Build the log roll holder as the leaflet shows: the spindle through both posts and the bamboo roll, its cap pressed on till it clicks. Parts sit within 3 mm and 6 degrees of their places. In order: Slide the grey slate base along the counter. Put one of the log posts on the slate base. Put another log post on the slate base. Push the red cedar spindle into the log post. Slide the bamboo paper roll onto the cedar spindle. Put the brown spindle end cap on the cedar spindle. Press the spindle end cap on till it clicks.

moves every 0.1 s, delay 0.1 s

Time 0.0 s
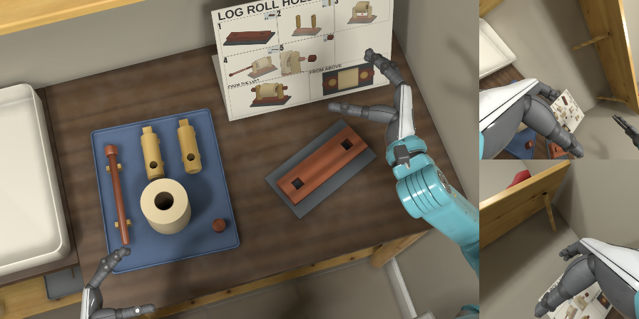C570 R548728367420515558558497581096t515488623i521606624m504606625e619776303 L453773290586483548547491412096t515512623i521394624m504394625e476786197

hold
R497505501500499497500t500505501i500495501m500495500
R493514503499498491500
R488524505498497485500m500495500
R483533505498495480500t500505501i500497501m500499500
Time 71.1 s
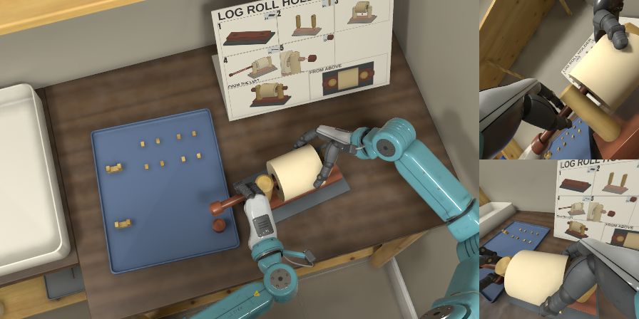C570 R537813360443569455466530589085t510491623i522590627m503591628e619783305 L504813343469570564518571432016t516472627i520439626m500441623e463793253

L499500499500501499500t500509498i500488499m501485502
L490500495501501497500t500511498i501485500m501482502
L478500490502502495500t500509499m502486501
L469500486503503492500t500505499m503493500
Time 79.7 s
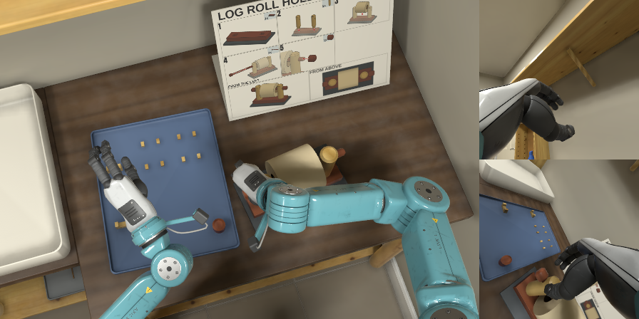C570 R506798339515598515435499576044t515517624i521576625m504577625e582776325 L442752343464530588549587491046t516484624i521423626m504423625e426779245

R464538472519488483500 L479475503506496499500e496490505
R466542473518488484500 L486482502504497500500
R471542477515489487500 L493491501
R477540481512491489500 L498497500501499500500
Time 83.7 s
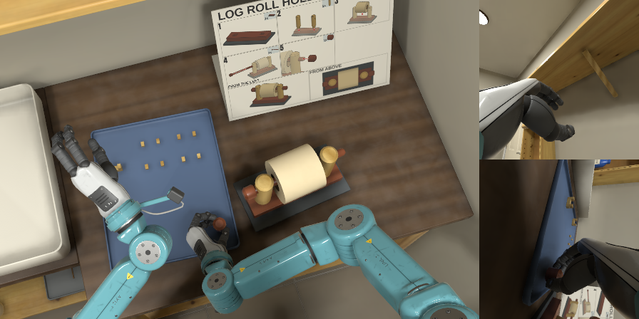C570 R488832330538570561416500554023t517527625i520565626m504564625e557783315 L431739345458523588551586502046t516484624i521423626m504423625e424775247

R510455512500505506500e511485517
R514452517500507509500e516483519
R518451521500508511500e520483519
R521452524499509512500
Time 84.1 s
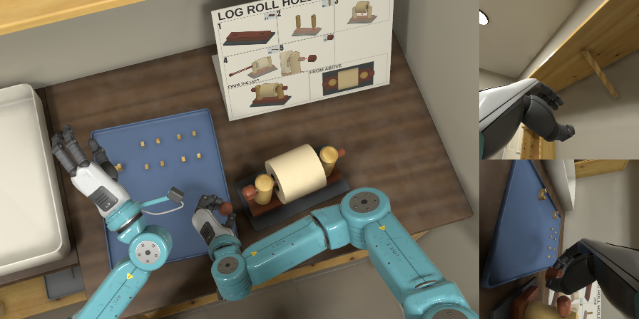C570 R492815336535574558420492560023t517527625i520565626m504564625e561778320 L431739345458522588551586502046t516484624i521423626m504423625e424775247

R523453526500510512500
R524455527500511513500
R525457528500511515500 L501502499
R526459531500512516500e529485510 L507509498497502500500
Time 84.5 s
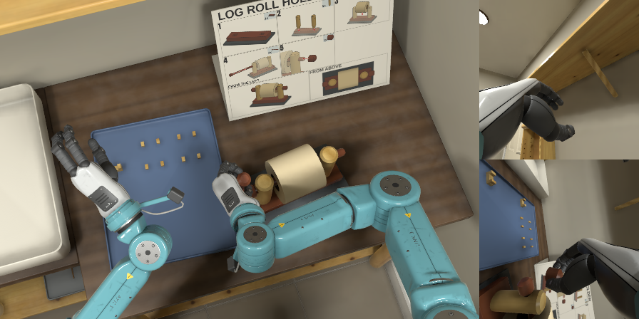C570 R502795346528581552433477571023t517527625i520565626m504564625e572772327 L432739345458522588551586502046t516484624i521423626m504423625e424775247

R528461532500513516500 L515518497494504500500
R530464534499513517500 L524528495491505499500
R532468535499514518500 L531536494489506499500e506512494
R534474537500514519500 L535540494488507499500e507512494
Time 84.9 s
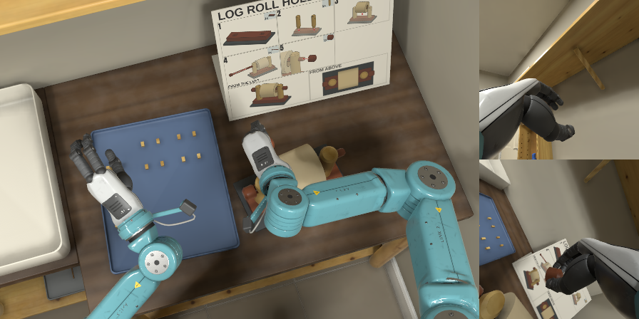C570 R514779360516587547455464582023t517527625i520565626m504564625e585766330 L440749343463532588551586490046t516484624i521423626m504423625e425778245

R533481537500514520500 L535542493487508499500e508513494
R530490533500513518500 L536544493486508498500e509513495
R525498527500511514500 L536543493487508498500e510513496
R519503521500508510500 L536542493487508498500e511512497
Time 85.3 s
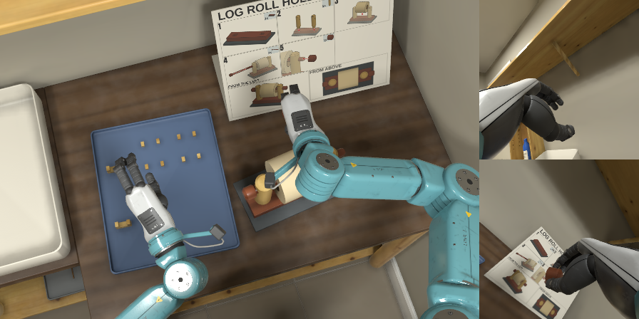C570 R527772375501589545484456588023t517527625i520565626m504564625e599764328 L455768340474549583550581469046t516484624i521423626m504423625e428783243

R514505515500506507500 L536543493486508499500e512512498
R512505510495503502500 L536543494486508499500e513511499
R513506507489501497500 L536543494487508498500e514511499
R519510506482500494500 L536543494487508498500e515510500
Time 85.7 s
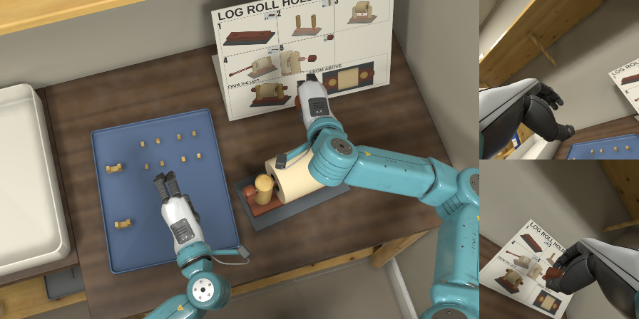C570 R534775381499593538493462592023t517527625i520565626m504564625e605764326 L473789336486566573546570445046t516484624i521423626m504423625e435790242

R525515505477499494500 L536543494487508499500e516510501
R527520502473498496500 L536543494487508499500e516509501
R528523499471498498500 L535541494487508498500
R528524495471497501500 L532536495488507499500
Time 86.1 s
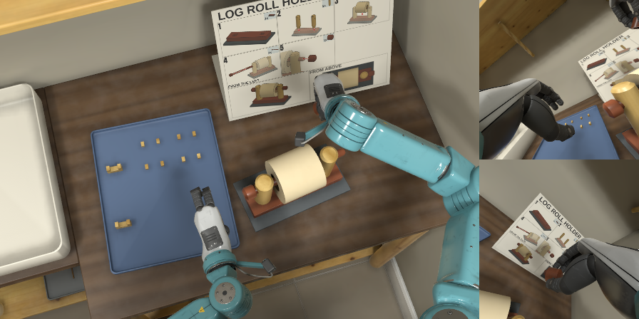C570 R546783380504600500489500599023t517527625i520565626m504564625e609760326 L489808333495579561539557428046t516484624i521423626m504423625e443794242

R527525492472497505500 L528529498491506499500
R525524490473498509500 L524517502495504499500
R523523490475498513500 L519506505
R521523491477499517500 L511501504499500500500e508499508
